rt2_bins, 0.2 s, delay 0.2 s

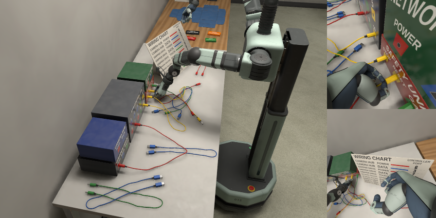R 482 -311 1157, -11 84 -53, 65 -34 -68, 14, tips 14 21 90, 14 58 91, 6 36 62, -8 34 55. L 611 21 829, 61 -41 -68, 2 -84 54, 0, tips 14 -30 91, 16 -44 92, 5 -38 53, -9 -36 47. Base. Camera 249 1358 1867, 17 -74 -65, -98 -22 -1

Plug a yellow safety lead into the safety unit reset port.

0 127 128 128 128 128 128 210 128 128 128 128 128 128 128 128 128 128 128 128 128 128 128 128 128 128 220 127 142 133 126 112 133 128 129 132 128 129 131 128 128 128
